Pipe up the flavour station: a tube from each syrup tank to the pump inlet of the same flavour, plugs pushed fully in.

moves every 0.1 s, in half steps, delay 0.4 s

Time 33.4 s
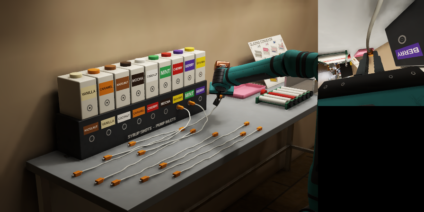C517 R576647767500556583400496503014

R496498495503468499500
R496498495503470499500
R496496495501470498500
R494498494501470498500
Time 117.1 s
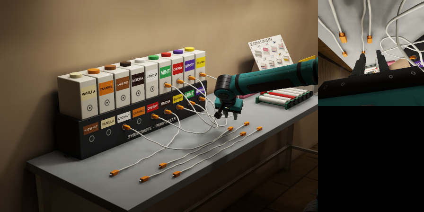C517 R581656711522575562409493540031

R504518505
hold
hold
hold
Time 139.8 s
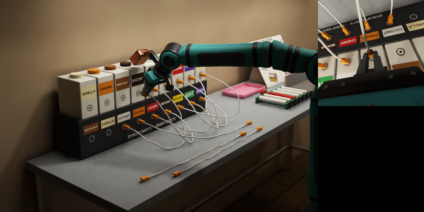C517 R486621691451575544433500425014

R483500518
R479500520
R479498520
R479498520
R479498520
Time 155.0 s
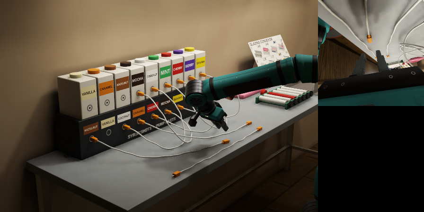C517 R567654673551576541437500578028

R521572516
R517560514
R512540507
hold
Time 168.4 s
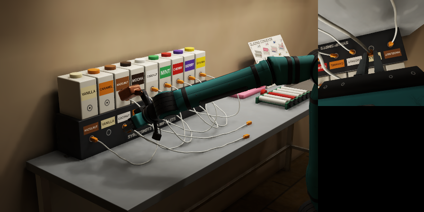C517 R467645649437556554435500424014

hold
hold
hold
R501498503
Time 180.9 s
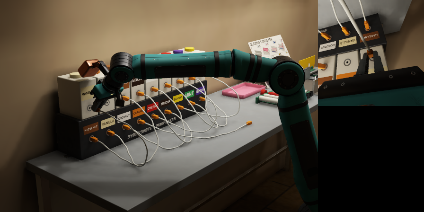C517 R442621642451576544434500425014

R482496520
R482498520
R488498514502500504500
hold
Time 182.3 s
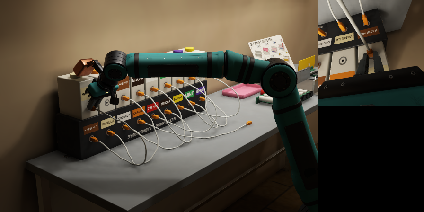C517 R437621646452577543433500425014

hold
hold
R504496500498500499511
R504494500
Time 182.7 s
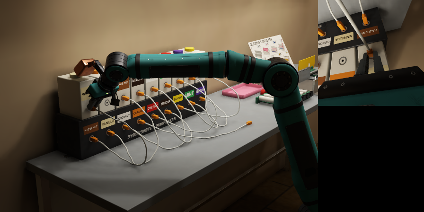C517 R437622646451575544434500425014

R510478494
R521460487
R543430481500504500500
R570412482500508500500
R606428508502518501500
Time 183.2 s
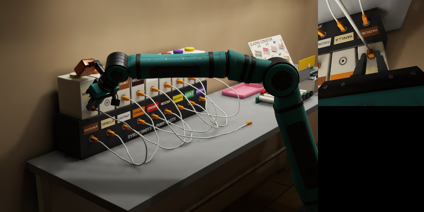C517 R438621646451575544434500425025

R638458537501528503500
R659490564501536503500
R669508576499540502500
R671516580499542502500
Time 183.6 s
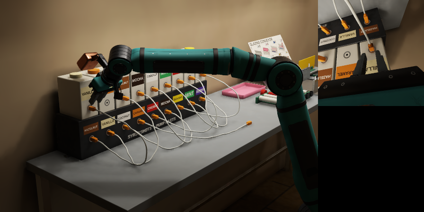C517 R442614644451575544433500426025

R672520582499544502500
R674520583499544502500
R675520582500546500500
R675520582500546500500
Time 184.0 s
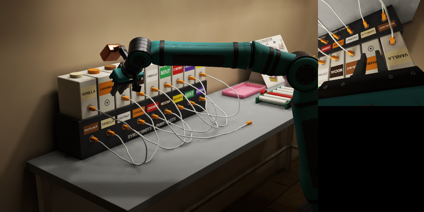C517 R464609651458575552422499438025

R676520580502546501500
R676520580501546503500
R676520580501546503500
R674520579499548502500
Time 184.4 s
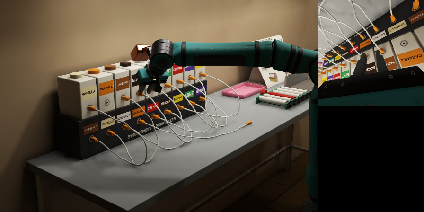C517 R490612664469575559410497457025

R675520577499548502500
R675520577500548500500
R675520577500546500500
R675522577500546500500
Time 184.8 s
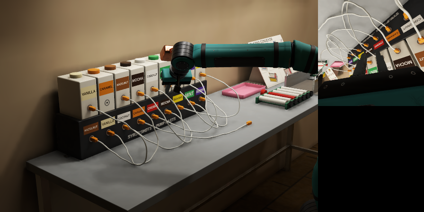C517 R520616679485574566402495483025

R676520575501546503503
R676520575501546503500
R674520574502546501500
R674520574500546500500
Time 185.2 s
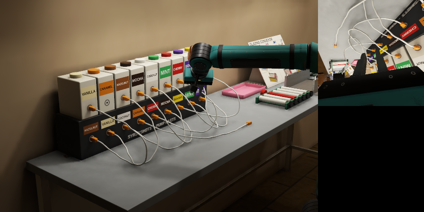C517 R543619689499574567400494505025

R672522573500544500500
R672524573500544500500
R665532574502542501500
R636560576502536501500
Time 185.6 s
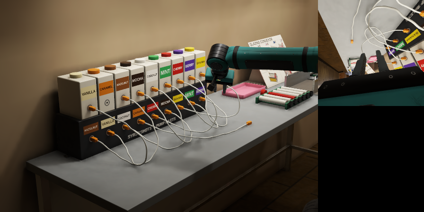C517 R569623702513575565404492529028

R600594576502530501500
R551620568
R511630557
R491614541
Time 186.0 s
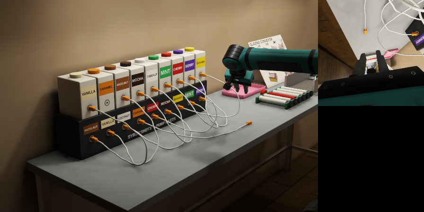C517 R595627714527575560414492550028

R484586528
R489550515
hold
R497508501
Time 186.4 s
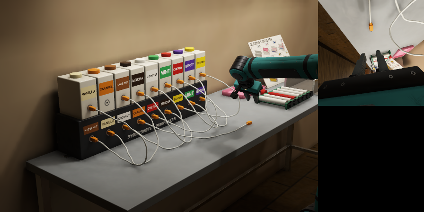C517 R606643725534575556421491560028

hold
hold
hold
hold
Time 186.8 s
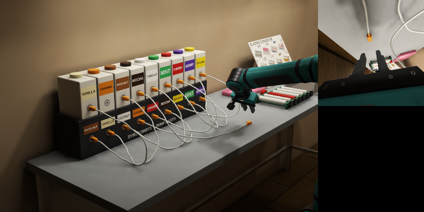C517 R604654728535575556421491561028

hold
R501498498
R499498497
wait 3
R504516505500502500500
R506534510
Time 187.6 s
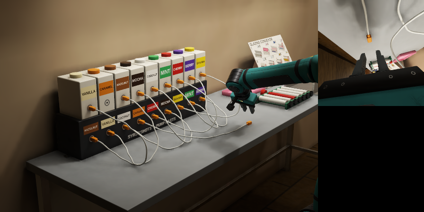C517 R604654728535575556421491561028

R508558518
R510572522
R510570522
R511560518
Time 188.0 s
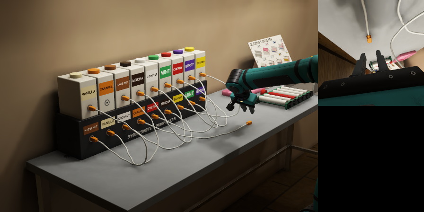C517 R604655729535575556421491561028

R507538511
hold
hold
R501500498500500500491
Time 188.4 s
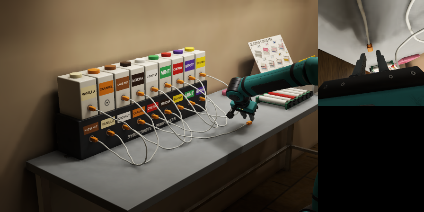C517 R605666732535575556422491561028

R501500498
hold
hold
R501498498500500500495
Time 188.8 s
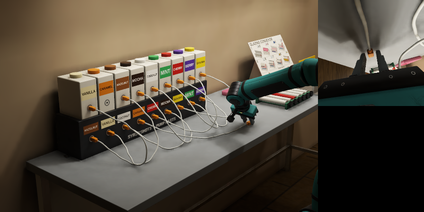C517 R606669733535575556422491561028

hold
R501498498500500500493
R501498498500500500493
R501498498500500500493
hold
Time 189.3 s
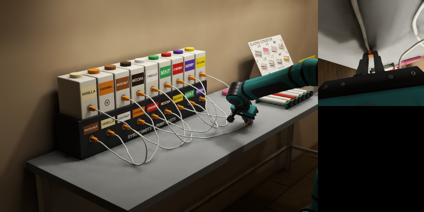C517 R606670733535575556422491561015

hold
R499480495
R494460490
R490426481
R485398473
R481376468
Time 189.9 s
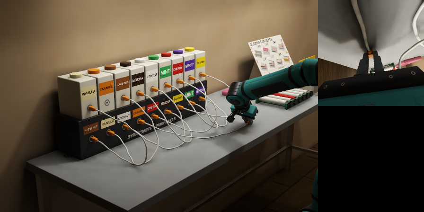C517 R606670733535575556422491561014

R477366464
R460366457500496500500
R441374450500488500500
R409398441501478498500
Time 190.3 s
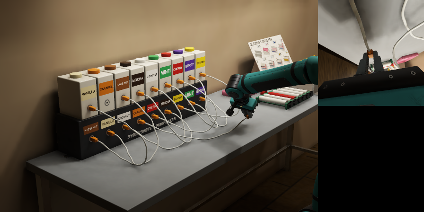C517 R604659731535575556421491561014

R384422433501468498500
R362444428499460497500
R350456423499454497500
R346464423499452497500
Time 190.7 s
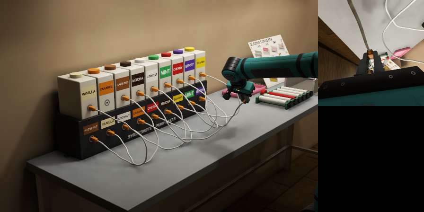C517 R597639724534575557420491559014

R343466424500450500500
R341468423498448499500
R340468422498448499500
R340468422499448497500
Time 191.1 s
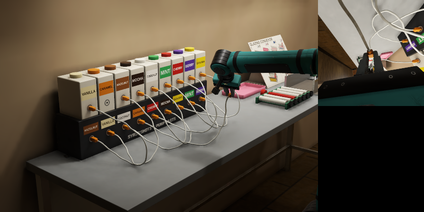C517 R577629713523574563409493541014

R341468420501448498500
R341470420501446498500
R339468419500446500500
R339468419498446499500
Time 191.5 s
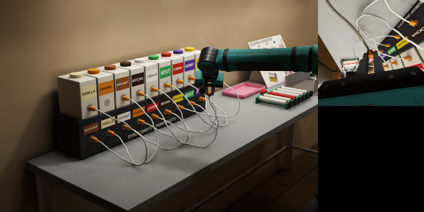C517 R549624699505574567401495512014

R339468419498448499500
R340468417499448497500
R342468418501448498500
R343468417501448498500
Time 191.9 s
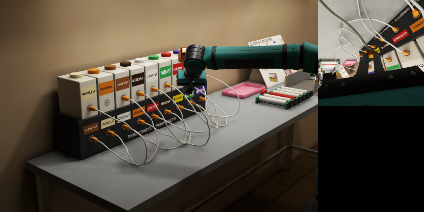C517 R528620688489574567401497488014

R343468417500448500500
R341466416498448499500
R342470418498450499500
R343478424498452499500
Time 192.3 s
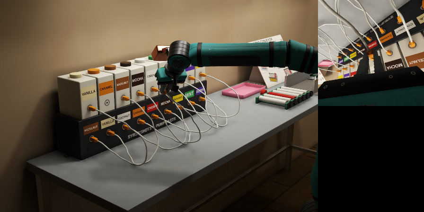C517 R501614674472574560409499458014

R350496432500456500500
R375530461500468500500
R405560489499480502500
R438572511499490502500
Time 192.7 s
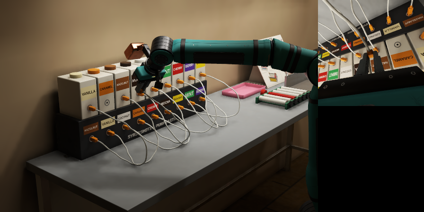C517 R479610663460575552421500439014

R464564519
R482540515
hold
hold
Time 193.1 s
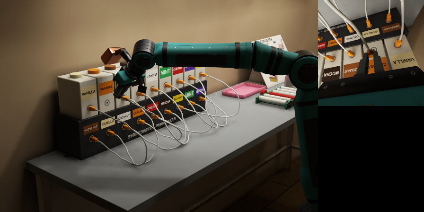C517 R459616657452576544433500426014

hold
hold
hold
hold
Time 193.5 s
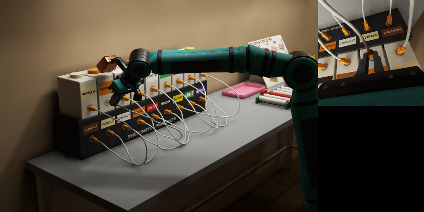C517 R457621658451575544433500425014

R503498502
R505496503
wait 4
R496498507
R489500515
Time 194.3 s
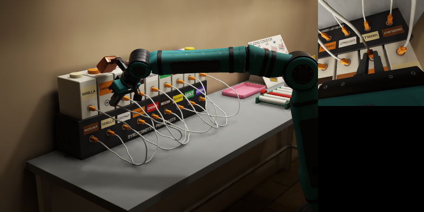C517 R457621658451575544433500425014

R482500520
R480500523
R479498520
R481496521
R481496521
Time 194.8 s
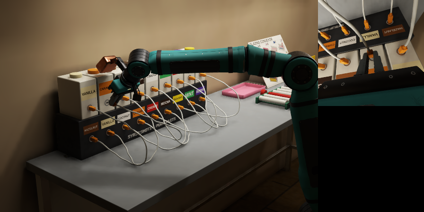C517 R456622660451575544433500425014

R482498520
hold
R488498514
hold
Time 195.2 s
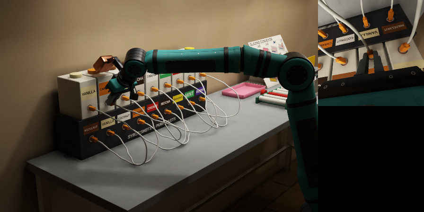C517 R453622662452576543433500426014

hold
hold
hold
R500498504
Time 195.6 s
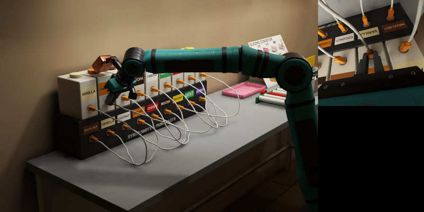C517 R452622663452577543433500426014

R506498497
R509498496
hold
hold
hold
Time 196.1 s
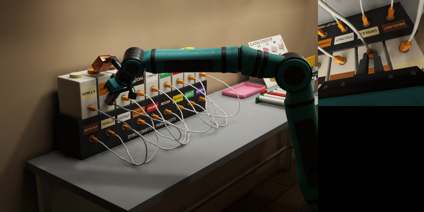C517 R452622663452577543433500426014

R506498501501500498511
R504494500499500497513
R509478496
R516456488500500500504
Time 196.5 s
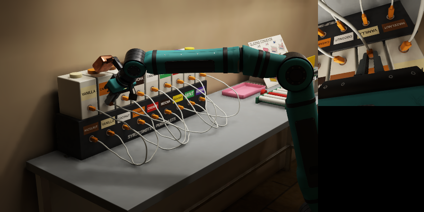C517 R452622663450575544434500425014

R526426478
R538400469500500500510
R552388454
R568386442500500500513
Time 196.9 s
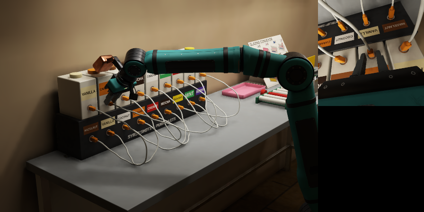C517 R452621663451575544434500425027

R582392429
R591398421500500500511
R592402419
R590408423498500499505
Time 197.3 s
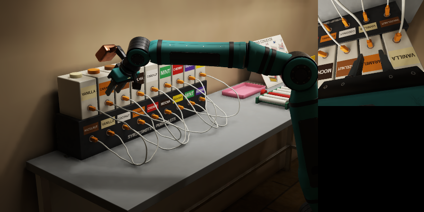C517 R457609658451575544434500425041

R576424435
R558442450
R537464471
R521482484500500500500
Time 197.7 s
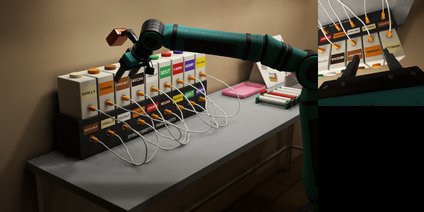C517 R470593647451575544434500425065

hold
R505496499
hold
hold
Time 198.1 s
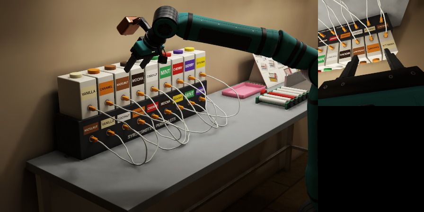C517 R480582638451575544434500425070

hold
hold
hold
hold
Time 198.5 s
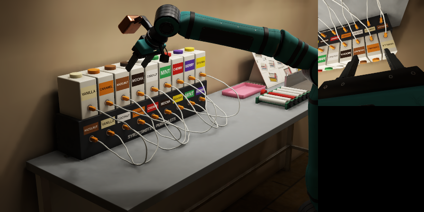C517 R481582637451575544434500425070

hold
hold
hold
hold
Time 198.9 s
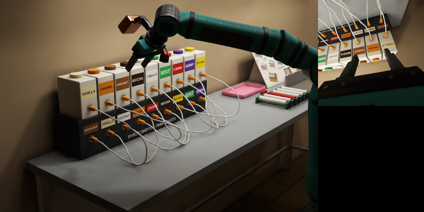C517 R481582637451575544434500425070

hold
